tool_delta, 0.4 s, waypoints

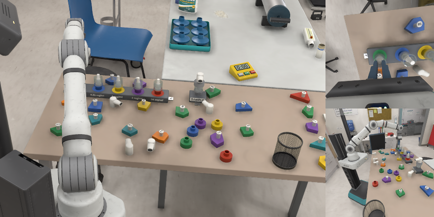R -322 1008 1657, 0 100 1, 100 0 -7, 11. Base. Camera 1109, 3 58 81, 100 -5 0

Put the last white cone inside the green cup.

R500500501500500500515 B500500500
